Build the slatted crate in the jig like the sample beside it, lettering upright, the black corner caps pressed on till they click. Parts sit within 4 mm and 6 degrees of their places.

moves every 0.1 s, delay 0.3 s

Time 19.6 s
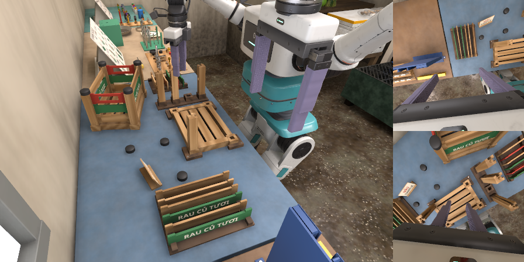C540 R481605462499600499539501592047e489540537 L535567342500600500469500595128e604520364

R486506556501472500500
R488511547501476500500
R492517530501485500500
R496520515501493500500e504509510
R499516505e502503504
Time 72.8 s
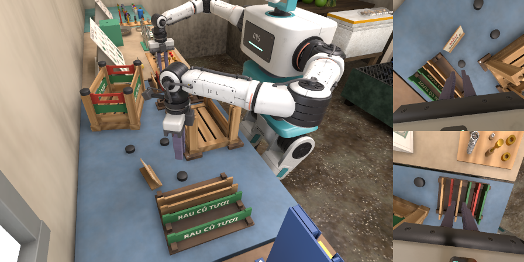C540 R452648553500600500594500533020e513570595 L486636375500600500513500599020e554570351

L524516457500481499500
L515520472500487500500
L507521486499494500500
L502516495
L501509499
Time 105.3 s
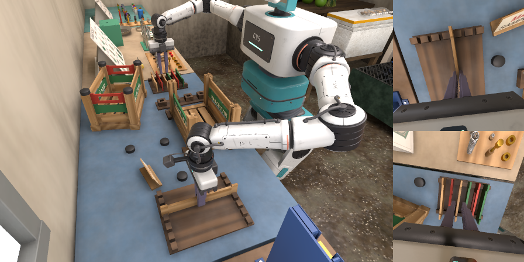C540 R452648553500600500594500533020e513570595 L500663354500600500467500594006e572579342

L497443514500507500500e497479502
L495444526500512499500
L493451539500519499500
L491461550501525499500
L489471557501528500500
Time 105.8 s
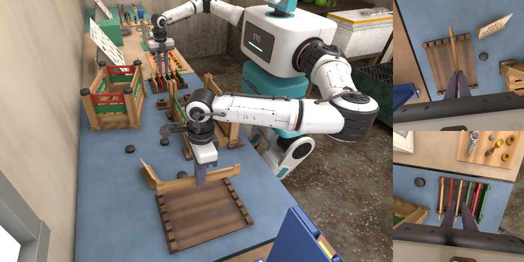C540 R452648553500600500594500533020e513570595 L499639358499600500474500597006e574572342

L488477560500529500500e468485517
L488480561500530500500e465485521
L488482562501531500500e464487525
L488484563501531500500e464489529
L488485563501531500500e464490533
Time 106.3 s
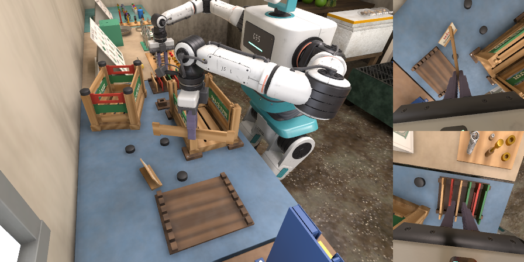C540 R452648553500600500594500533020e513570595 L493620388500600499524501597006e560563349

L487488563501531500500e464492537
L488492563500530501500e466494540
L488496561500529501500e470496542
L489500556501527501500e474499541
L492505541501520500500
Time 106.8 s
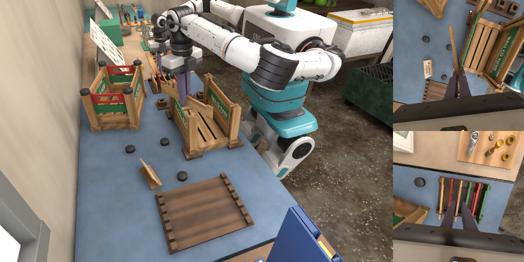C540 R452648553500600500594500533020e513570595 L487612423501600500575499566006e539556366

L495511525501512500500
L497514511501505501500
L499513503
L500507500
L500503499
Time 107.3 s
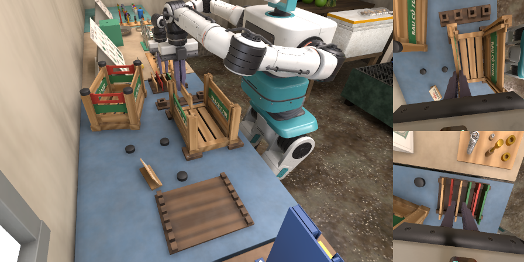C540 R452648553500600500594500533020e513570595 L483614445501600500594499534006e527557385

hold
L500501500
hold
hold
hold
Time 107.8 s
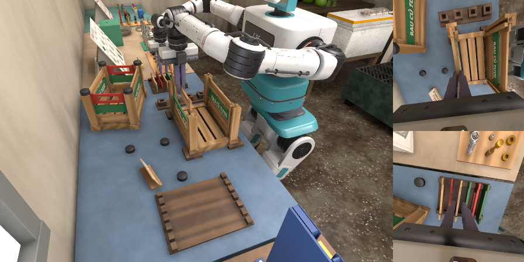C540 R452648553500600500594500533020e513570595 L482618446500600500594500533006e526559385

L500504500
L500509500499501499500
L500512500
L500515500
L500522500
L500526500e499510498
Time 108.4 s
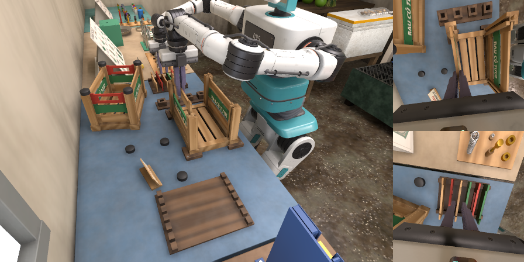C540 R452648553500600500594500533020e513570595 L482620446501600500595499532006e526560385

L500522500
L500514500
L500506500
hold
hold
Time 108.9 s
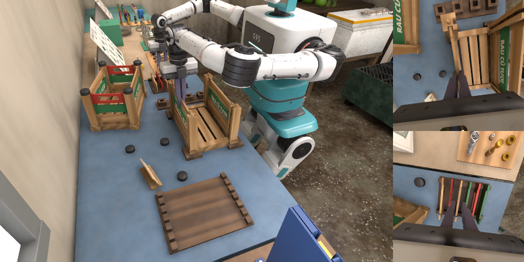C540 R452648553500600500594500533020e513570595 L482632446501600500595499533006e525565385

L501498499
L501491499
L500483499
L500478500
L500477500
L500478500
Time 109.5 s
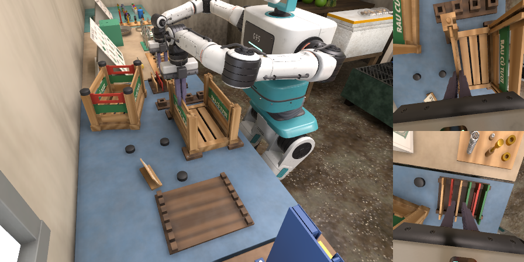C540 R452648553500600500594500533020e513570595 L482630446501600499595499533006e525565385

L500480500500499500500
L500483499
L500489500
L500495500
hold
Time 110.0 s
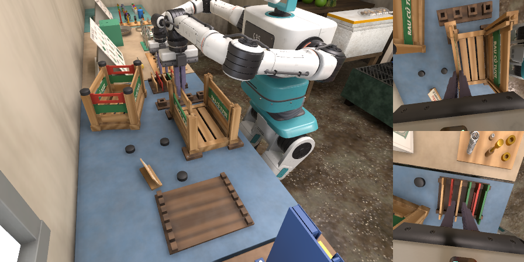C540 R452648553500600500594500533020e513570595 L482619446501600499594500533006e526559386

hold
hold
L500504500499500500500
L500509500e499499502
L500511501499501500500
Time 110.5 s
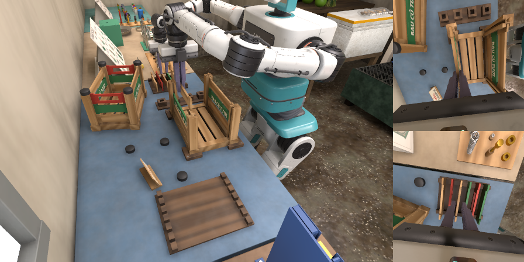C540 R452648553500600500594500533020e513570595 L482615446501600499594499533006e526558386

L500511501
L500514500
L499517500
L500522500
L500525500
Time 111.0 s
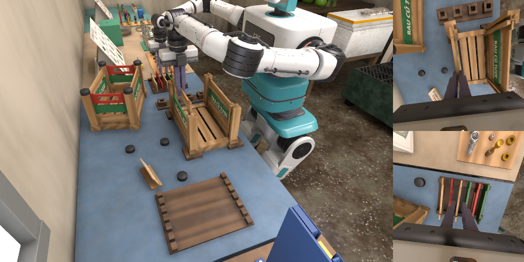C540 R452648553500600500594500533020e513570595 L482620446501600498595500532006e526559386

L500521499
L500514500
hold
hold
hold
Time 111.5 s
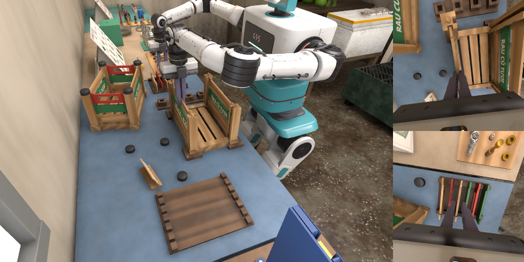C540 R452648553500600500594500533020e513570595 L482631446501600498595500532006e525565385

L499500500500500500500
hold
hold
hold
L500501500500500500514
hold
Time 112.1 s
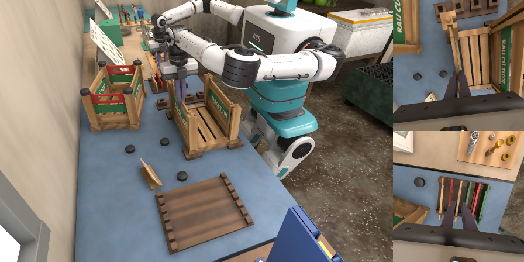C540 R452648553500600500594500533020e513570595 L482632446500600499595500533006e525566385

hold
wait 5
L500500500
hold
hold
R500506499 L501495500499500500500
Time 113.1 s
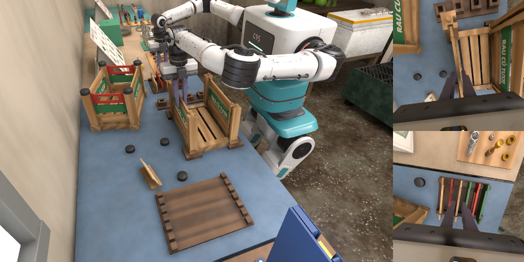C540 R452648553500600500594500533020e513570595 L482632446500600499595500533020e525566385

R500514499 L501488499
R500523500 L501472497
R500530499 L501455494
R500528499 L505452483
R500520500500500500480 L509460468e517480478
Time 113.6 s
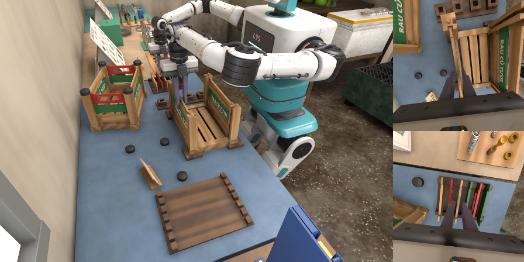C540 R452652553500600500594500533020e513570595 L482628446500600498595501533020e525564385

R500510500 L513475453e523487467
L516489442
R500500500 L518498437
L518501436
L518501437500500499500e538509463
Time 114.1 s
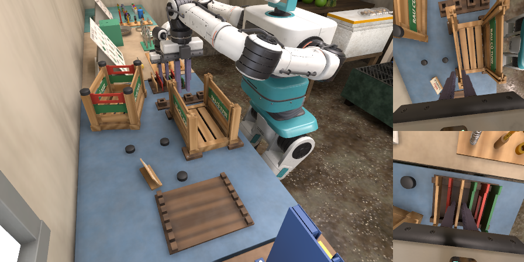C540 R452663552500600500594500533020e510572593 L487608429500600498595501533020e533555376

L518501437e541507467
L518500436e541506472
L517500436
L517501437500500500500
L518501437
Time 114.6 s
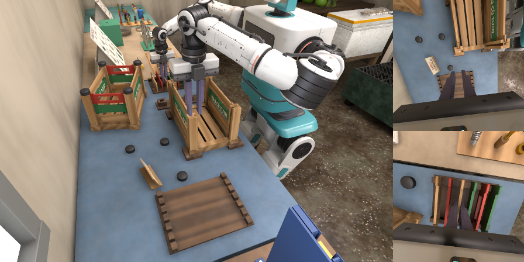C540 R452663553500600500594500533006e510573593 L497608393500600499595500532020e554559353

L516504441
L514508449
L510514464e518504495
L505520481
L502517492
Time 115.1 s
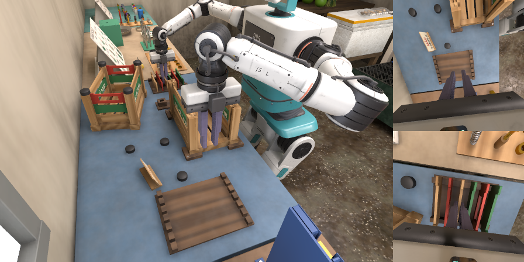C540 R452663552500600500594500533006e510573593 L506609360500600500595500532020e574565343

L500511498
hold
L500501500
hold
hold
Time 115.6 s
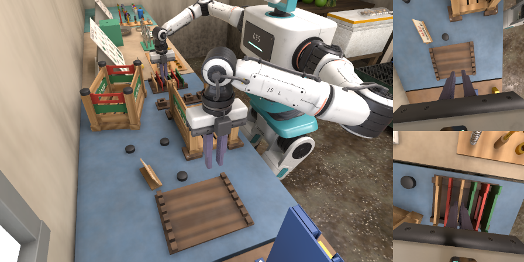C540 R452663552500600500594500533006e510573593 L508617352500600500595500532020e581568341

R500492500
R500481500
R500464498
R501450496500499500500e507489504
R506444487500496500500e502486500
R512445476500492499500
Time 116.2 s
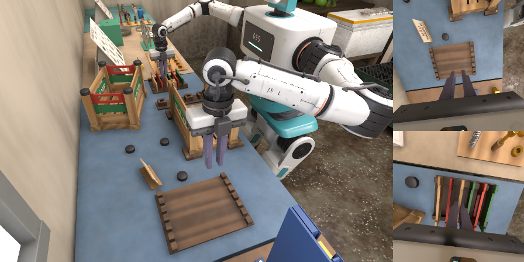C540 R452657552500600500594500534006e511572594 L508617352500600499595500532020e581568341

R518455463501487499500 L500501500
R522466452501484499500
R525476446500482499500
R527482443499480499500e482480479
R527485442499480500500e480478474
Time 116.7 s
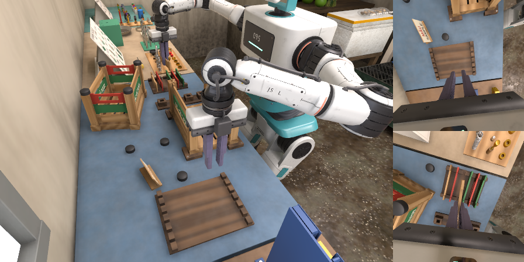C540 R457631542500600500589500545006e512566593 L509617352500600499595500532020e581568341

R527486442499480500500e478479469
R527486442499480499500e478479464
R527486442499480499500e479479459
R526485441499480499500e481479455
R527485441499480500500
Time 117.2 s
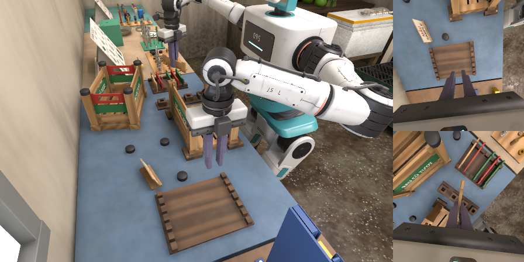C540 R473620508499600501564500577006e501555580 L508617352500600499595500532020e581568341

R527486442499481500500
R527486442499481499500
R526485442499480499500e494487445
R526486442499480500500e499487444
R526486442499480500500e503491443
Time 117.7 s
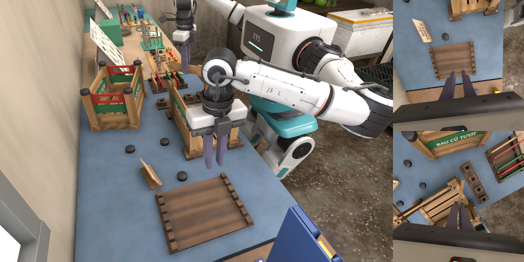C540 R488612476500600501531499595006e491543553 L508617352500600499595500532020e581568341

R527486443499480500500e507494443
R527486442499480500500e512496443
R526489443499481500500
R523501450499483500500
R519515459499486500500
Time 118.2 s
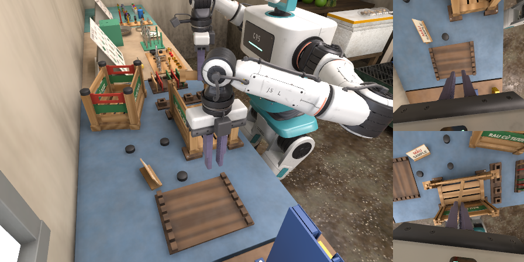C540 R503603444500600501493499600006e491538521 L508617352500600499595500532020e581568341

R511529473499491500500
R505537486499495500500
R501530495
R500517499
R500508500
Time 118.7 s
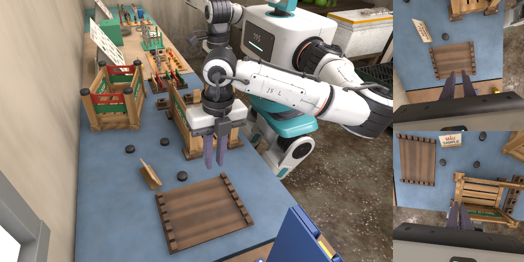C540 R513611422500600501467499594006e498542495 L509617352500600499595500532020e581568341

hold
hold
R500501500
hold
hold
hold
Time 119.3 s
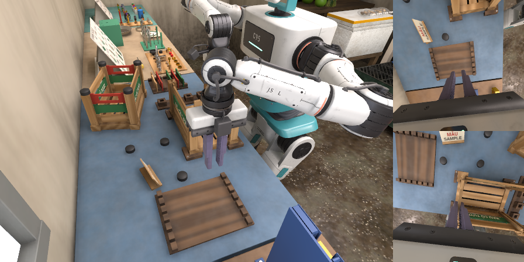C540 R514618421500600500466500594006e496547494 L508617352500600499595500532020e581568341

R500504501499500501500
R500509501e500499501
R500514500
R500519500
R500531500
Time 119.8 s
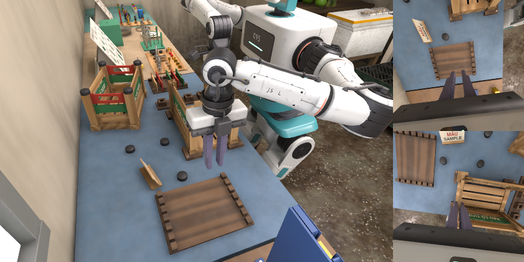C540 R514619421499600499466500594006e496547494 L508617352500600499595500532020e581568341

R500541500
R500547500
R500548500
R500545500
R500540500
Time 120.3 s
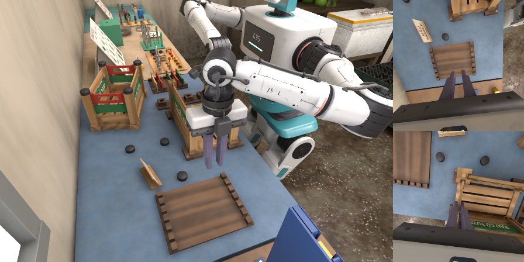C540 R514636421499600500466500594006e494553493 L508617352500600499595500532020e581568341

R500529500
R500517500e501506496
R500508500
hold
hold
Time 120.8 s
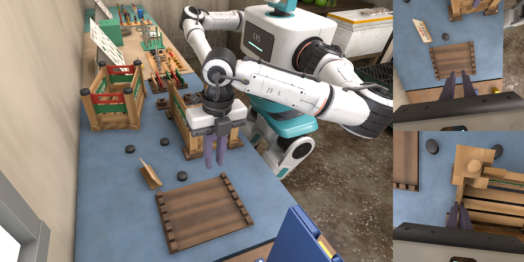C540 R514657421500600499466500594006e493564490 L508617352500600499595500532020e581568341

R500500500500501500514
hold
R500500500500500501500
hold
hold
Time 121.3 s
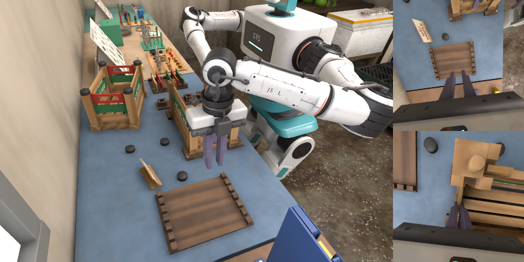C540 R514658421500600500467500594006e493565489 L508617352500600499595500532020e581568341

hold
R499498500
R499491500
R500481500
R500464500
R499449502500501500500
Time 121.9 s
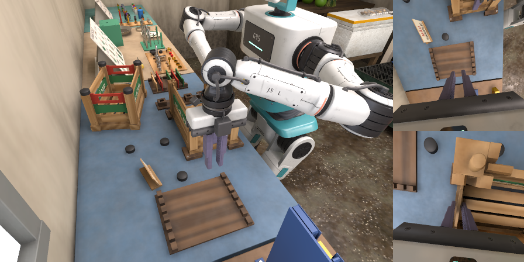C540 R514658421499600500467500594020e493564489 L508617352500600499595500532020e581568341

R496444511500503499500
R492447522500507499500
R485461536501512500500e493473537
R480477549501516500500e490479549
R477493557501518499500e487489557
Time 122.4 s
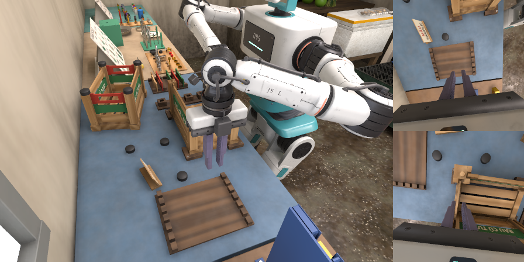C540 R513639422499600499468501595020e493554495 L508617352500600499595500532020e581568341

R475504561501520499500e489496560
R475508562501520500500
R475509561501520500500
R473509561501520500500
R472510561501521500500e508508560
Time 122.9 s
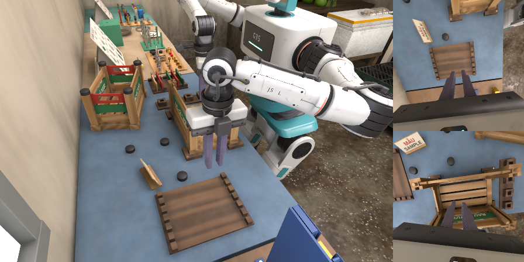C540 R502625450499600499499501600020e487544523 L508617352500600499595500532020e581568341

R470509559501521499500e513509557
R468509558501520500500e516512553
R465509557501520500500e518514548
R463509555501520500500
R461508554501520500500
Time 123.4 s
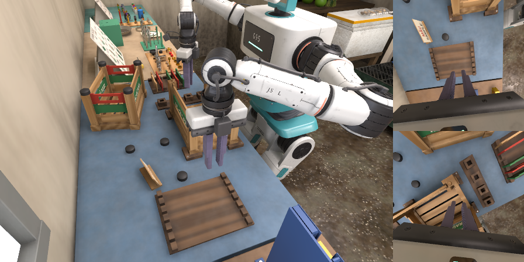C540 R488629480499600499533501594020e490548557 L508617352500600499595500532020e581568341

R459508553501520500500
R458509552501520500500
R458509551501520500500e511508515
R458508551501520501500
R458508550501519501500
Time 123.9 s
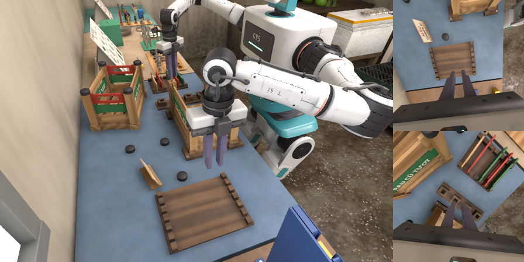C540 R466634513500600499569501572020e500558580 L508617352500600499595500532020e581568341

R461513547501518500500
R466516539501515501500
R478520525501510501500
R488522512501505501500
R495516504
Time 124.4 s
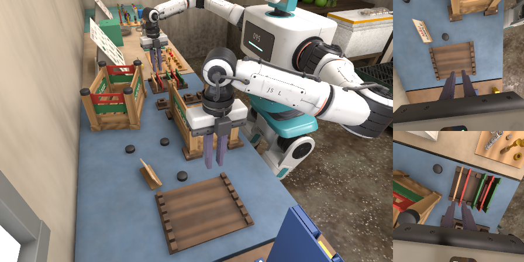C540 R444639541501600499591500542020e503563586 L508617352500600499595500532020e581568341

R498508501
R499503500
R500501499
hold
hold
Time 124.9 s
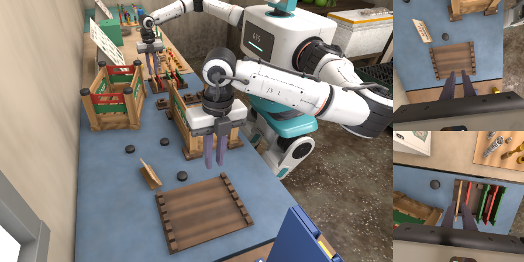C540 R438648548500600500594500533020e502566584 L508617352500600499595500532020e581568341

R500508500
R499517500e497501497
R499526500e494505495
R500530499e495513497
R501526500e497514499
